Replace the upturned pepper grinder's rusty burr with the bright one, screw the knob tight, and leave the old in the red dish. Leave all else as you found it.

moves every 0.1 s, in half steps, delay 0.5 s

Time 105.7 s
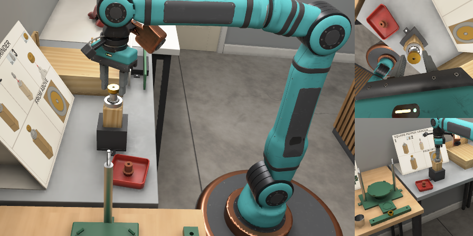C536 R479640465500600500403500525043

R503498500500366500500
R503498500500366500500
R503496500500366500500
R500496500500366503500
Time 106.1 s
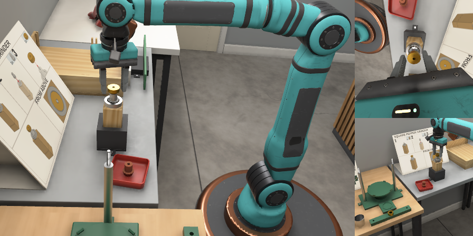C536 R479640465501600500411500455043

R502498499498366501500
R503498500498366501500
R503498500500366500500
R501498502498366501500
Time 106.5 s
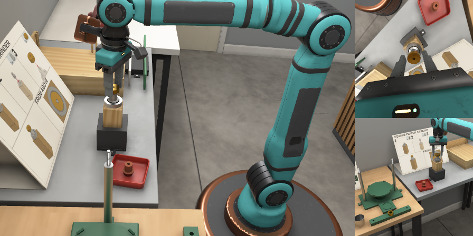C536 R480640465501600500474500403043

R503498500500366500500
R501498502500366500500
R503496500500366500500
R501498502499366498500
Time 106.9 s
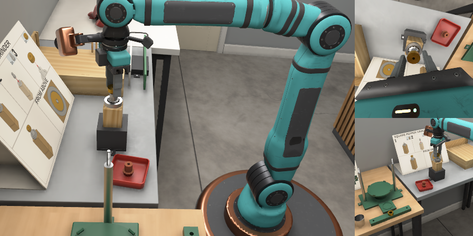C536 R479640465500600500563500422043

R503498500499366498500
R503498500500366500500
R502498499500366500500
R503496500500376500500
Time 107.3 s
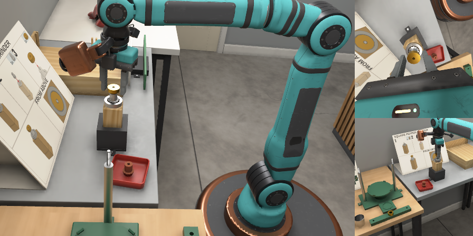C536 R479640465500600500599500484043

R500498500500392500500
R501498502500430500500
hold
hold
